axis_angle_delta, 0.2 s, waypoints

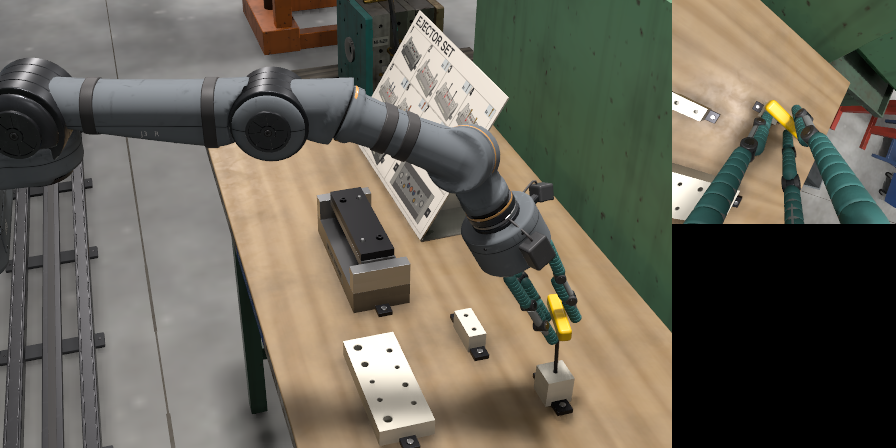R 849 -190 142, 46 -11 -88, 85 -21 47, 35. Base. Camera 335 -1057 966, 19 80 -56, 97 -25 -2

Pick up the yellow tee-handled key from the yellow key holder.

position: -1.1 0.3 0.2; rotation: 0.22 0.98 0.04 2.8; gripper: 0.0
base: 0.0 0.0 0.0
